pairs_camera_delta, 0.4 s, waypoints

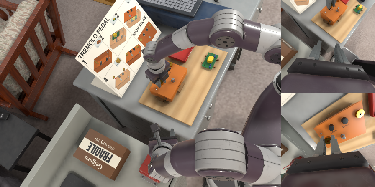R 87 -51 1093, 19 43 88, 73 -66 17, 20. L 90 149 929, 13 -30 95, 98 -8 -16, 44. Base. Camera 1827, -19 -43 -88

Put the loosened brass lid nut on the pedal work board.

R: position x=+90 y=-39 z=-1 rotation rx=+9.8 ry=+22.4 rz=+45.7 grip=-20 | L: position x=+0 y=-1 z=+0 rotation rx=-0.1 ry=-0.1 rz=+0.0 | base forward=+0 left=+0 turn_left=+0.0
